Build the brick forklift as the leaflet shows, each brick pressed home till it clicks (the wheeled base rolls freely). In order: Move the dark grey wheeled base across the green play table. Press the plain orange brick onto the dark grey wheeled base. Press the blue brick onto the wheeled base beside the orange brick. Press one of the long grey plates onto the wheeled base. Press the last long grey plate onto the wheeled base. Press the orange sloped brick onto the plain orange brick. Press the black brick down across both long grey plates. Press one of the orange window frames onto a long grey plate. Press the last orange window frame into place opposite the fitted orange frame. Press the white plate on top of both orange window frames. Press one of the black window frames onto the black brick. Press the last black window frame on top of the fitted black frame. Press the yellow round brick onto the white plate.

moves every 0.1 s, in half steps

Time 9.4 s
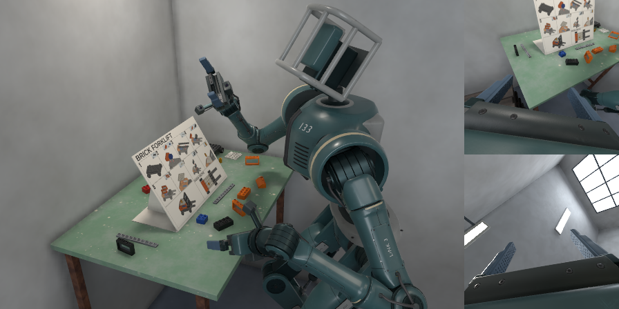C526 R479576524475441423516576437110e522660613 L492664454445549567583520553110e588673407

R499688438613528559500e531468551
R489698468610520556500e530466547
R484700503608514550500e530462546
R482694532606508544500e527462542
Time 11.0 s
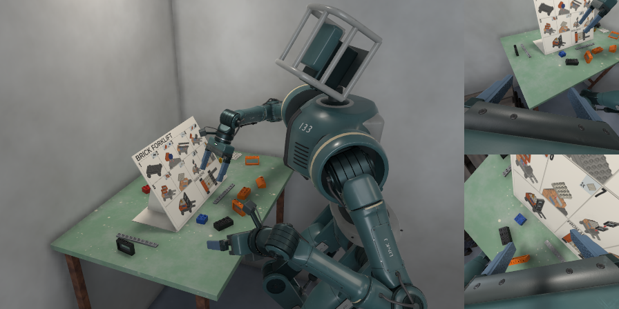C526 R475674564465590475445501583110e540637636 L492664454445549567582520553110e588673407

hold
hold
R500496500
R500476500
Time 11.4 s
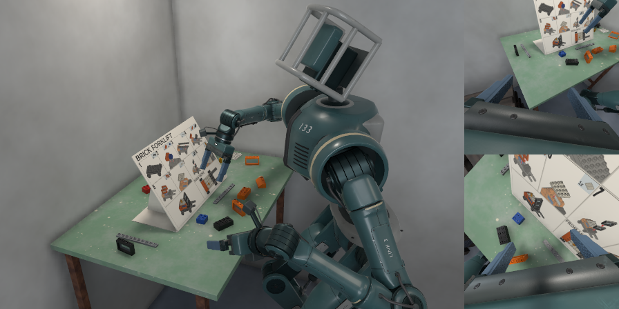C526 R475674565465590476445500583110e540637636 L492664454445549567583520553110e588673407

R500448500
R501418498
R501398498500500500474
R500388500
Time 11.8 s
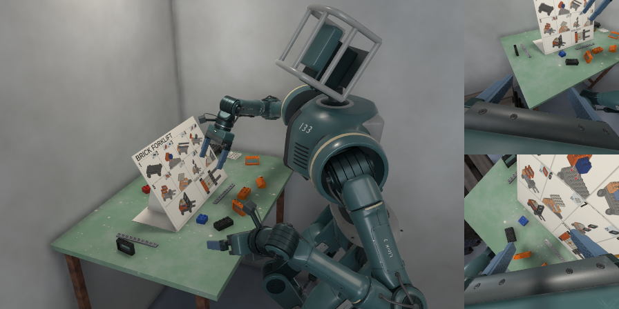C526 R475658565464590476445500583107e535634635 L492664454445549567583520553110e588673407

R497388505502502499500
R493396525503506497500
R485408548502510493500e477450500
R474434576504512491500e512436519
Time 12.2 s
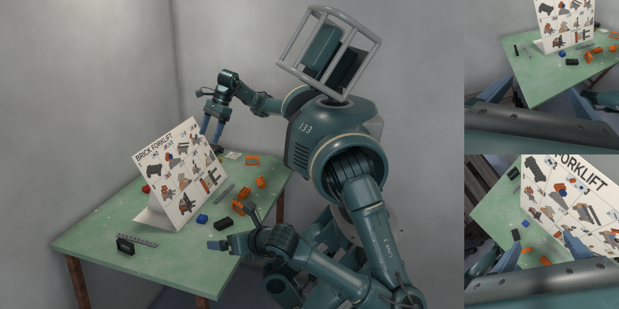C526 R473637570465591479448500585084e527628633 L492664454445549567583520553110e588673407

R470458598507510490500e528450523
R471478610509500487500e528470517
R476486611509486487500
R480490612509474487500e522482510
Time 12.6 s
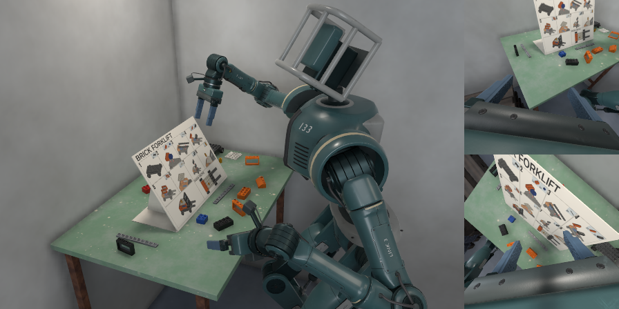C526 R468630592474595484448500585084e532620637 L492663454445549567583520553110e588673407

R484492611509468489500e512480507
R485494606512464490500e506478505
R486496602512464490500e496478501
R487496599512464492500e489476499
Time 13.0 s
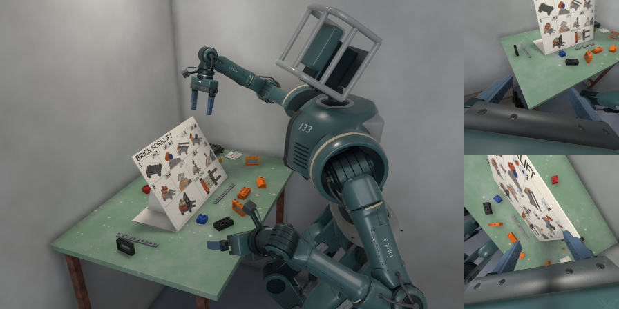C526 R465628614486598485429501570084e533616638 L492664454445549567582520553110e588673407

R487496598512462492500e491470496 Le498500501
R487496599513462494500e491460496 Le502500499
R488498603515462494500e492456494
R492502610515466494500e490464493
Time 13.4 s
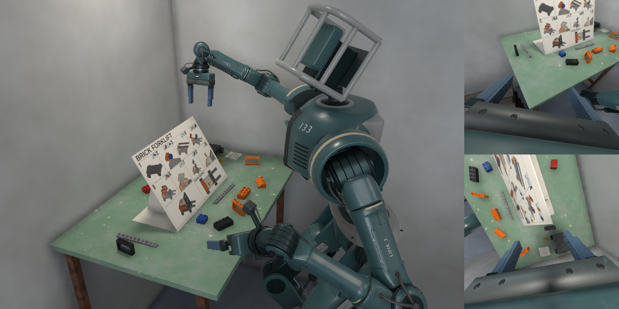C526 R463628635494599489413500548084e532609637 L492664454445549567582520553110e588672407

R496508616513472496500e485478492
R504518615510484497500e488490493
R514528613508496498500e497494497
R521546602506506500500e507504504
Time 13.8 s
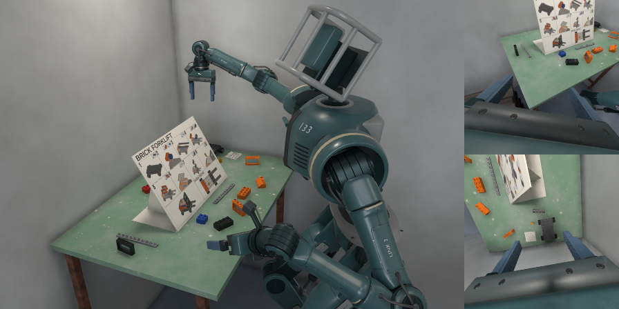C526 R464631659498600494407501537084e529605636 L492664454445549567583520553110e588673407

R521566588504512501500
R516590562502510499500
R508602535502506499500
R502612514
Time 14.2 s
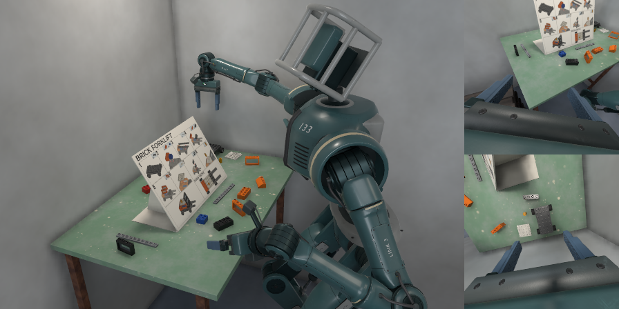C526 R468648672498600495410500543084e532610638 L492664454445549567583520553110e588673407

R499614504501502502500
R498616501
R500612500
R500604500
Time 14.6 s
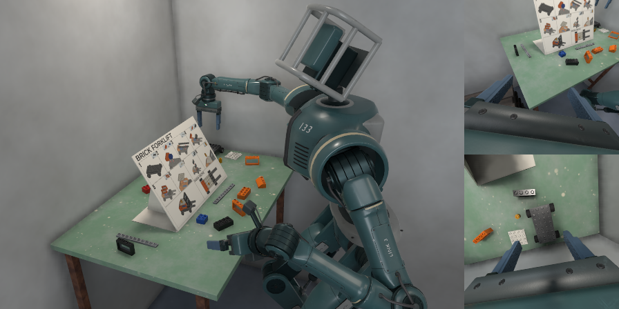C526 R468672673498600496410500544084e535616639 L492664454445549567583520553110e588673407

R499594498
R500576500
R500560500
R500540500
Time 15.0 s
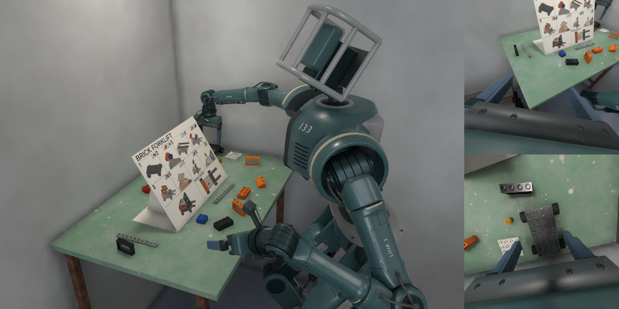C526 R468689673498600496410500544084e533620638 L492664454445549567583520553110e588673407

R499526498
R500512500
hold
hold
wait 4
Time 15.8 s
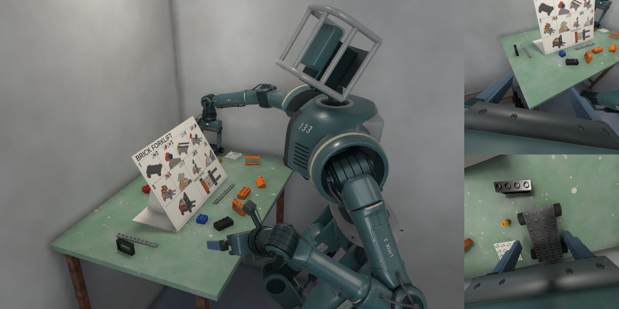C526 R468692673497600496410499543084e533621637 L492664454445549567583520553110e588673407

R495512504500498500500
R491524505
R492532502499498498500
R499532502
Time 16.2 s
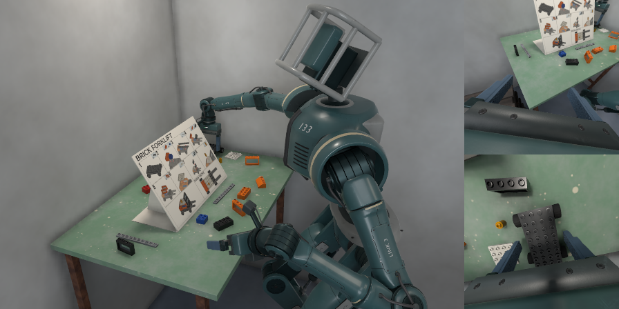C526 R467697673498600496409500542084e529624636 L492664454445549567583520553110e588673407

R500528500
R500522500
hold
hold
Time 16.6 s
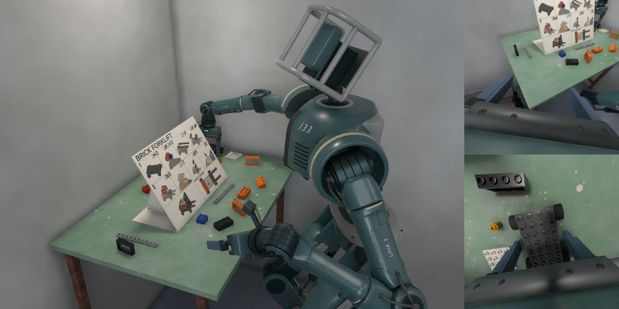C526 R467700673498600496409500542084e527626634 L492664454445549567583520553110e588673407

hold
R500500500500500500460
R500500500500500500460
R500500500500500500460
R500500500500500500460
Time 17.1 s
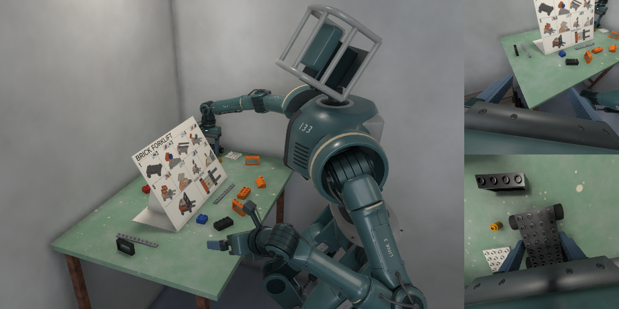C526 R467700673498600496409500542064e527626634 L492664454445549567583520553110e588673407

R500500500500500500460
R500500500500500500490
R500500500500500500490
R500500500500500500490
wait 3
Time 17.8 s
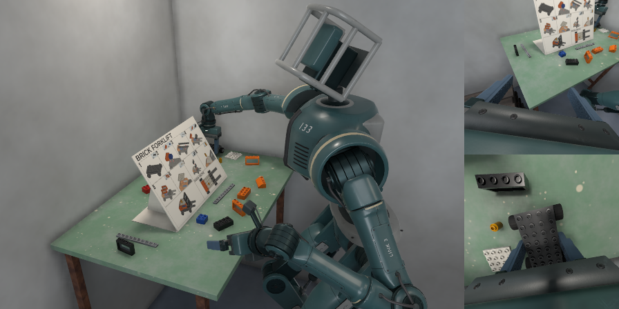C526 R467700673498600496409500542063e527626634 L492664454445549567583520553110e588673407

hold
R500474500
R500446500
R501414502
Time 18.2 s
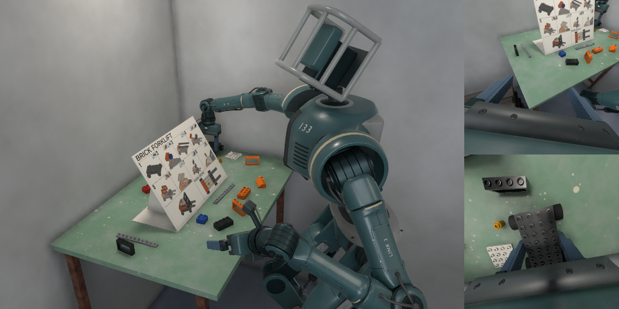C526 R467695674498600496409500542063e529623636 L492664455445549567583520553110e588673407

R498396501
R500384500
R500384500
R500384500
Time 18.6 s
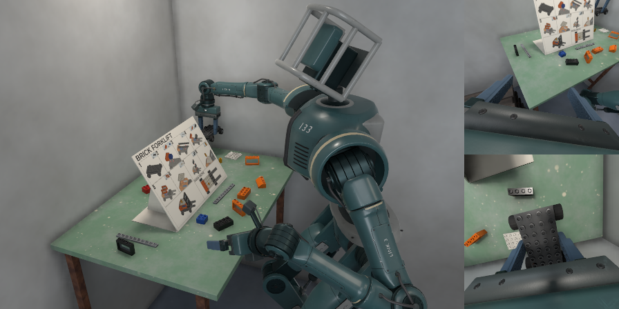C526 R467673674498600496409500542063e533616638 L492664454445549567583520553110e588673407

R500384500
R500384500
R500386494
R500392473500504500500
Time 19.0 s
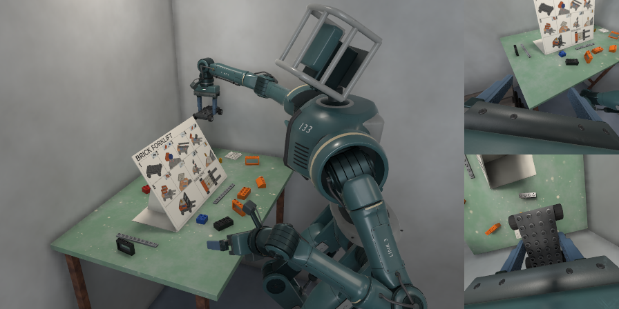C526 R467648673498600495409500542063e530610637 L492664454445549567582520553110e588673407

R501404448498510501500e509474502
R504428420497516503500e531486512
R507450400495518504500
R506468390494520502500
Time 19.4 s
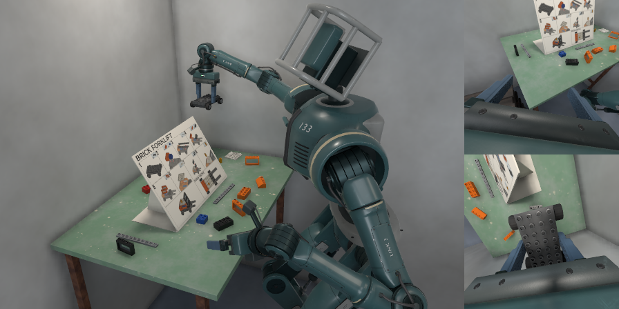C526 R467632658496600494414499551063e535607639 L492663454445549567582520553110e588672407

R504480384492520502500
R503490380494520502500
R503494380494518502500
R501496381496518501500
